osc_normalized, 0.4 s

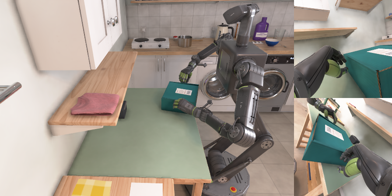R 271 -320 904, 22 27 -94, 58 73 35, 22, tips 15 29 124, 21 65 125, 4 65 125, -13 66 122, -28 67 109. L 356 22 905, 39 -72 -58, -69 18 -70, 14, tips 15 -32 124, 21 -62 125, 4 -61 125, -12 -62 121, -28 -64 109. Base. Camera 498 1143 1625, 5 -86 -51, -100 -5 -3

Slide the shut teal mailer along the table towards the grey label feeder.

[0.006, 0.023, -0.014, 0.000, 0.000, 0.000, 0.55, 0.000, 0.000, 0.000, 0.000, 0.000, 0.000, 0.000, 0.000, 0.000, 0.000, 0.000, 0.000, 0.000, 0.000, 0.000, -0.007, -0.031, -0.093, 0.000, 0.000, 0.000, 0.70, 0.000, 0.000, 0.000, 0.000, 0.000, 0.000, 0.000, 0.000, 0.000, 0.000, 0.000, 0.000, 0.000, 0.000, 0.000, 0.000, 0.000, 0.000]
